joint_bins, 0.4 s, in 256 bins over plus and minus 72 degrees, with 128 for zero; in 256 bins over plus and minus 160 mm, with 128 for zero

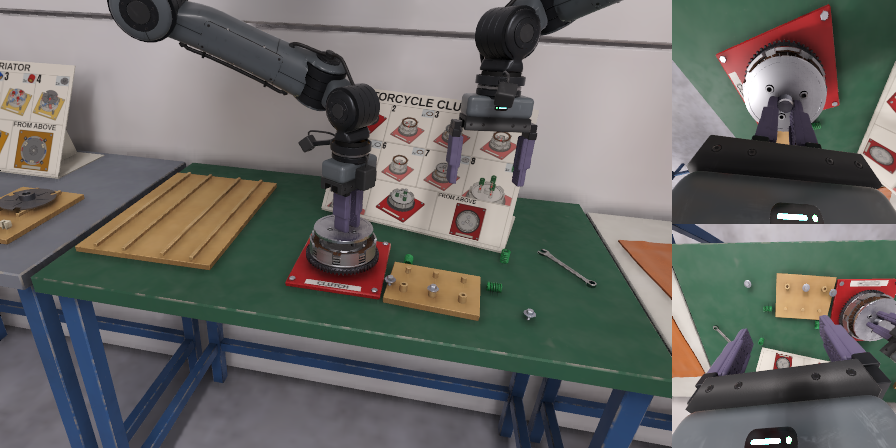R joints -13 57 -36 122 -73 -51 114, 147 -286 222, -11 -2 -99, -17 99 0, 94. L joints 15 5 -80 74 -42 -66 -1, 173 -65 97, -1 0 -100, 87 -50 0, 20. Torso joints 756. Base. Camera -579 -187 488, 87 17 -46, 20 -98 3

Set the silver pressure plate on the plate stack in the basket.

128 128 128 128 128 128 128 255 130 125 122 119 136 135 125 0 128 128 128 128
